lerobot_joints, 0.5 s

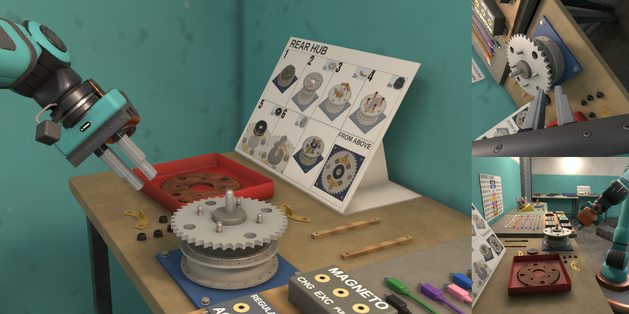R joints -54 -17 122 -43 76 6, 431 256 138, 56 -35 -75, -65 38 -66, 16. Base. Camera 180 -513 438, 44 84 -32, 89 -46 0
{"j1.pos": -53.7, "j2.pos": -16.9, "j3.pos": 121.6, "j4.pos": -42.7, "j5.pos": 75.9, "j6.pos": 5.6, "grip.pos": 15, "forward.pos": 0.0, "left.pos": 0.0, "turn_left.pos": 0.0}

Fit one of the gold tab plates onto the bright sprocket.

{"j1.pos": -45.4, "j2.pos": -7.0, "j3.pos": 107.9, "j4.pos": -8.4, "j5.pos": 73.8, "j6.pos": -33.7, "grip.pos": 15, "forward.pos": -0.1, "left.pos": -0.1, "turn_left.pos": 0.0}
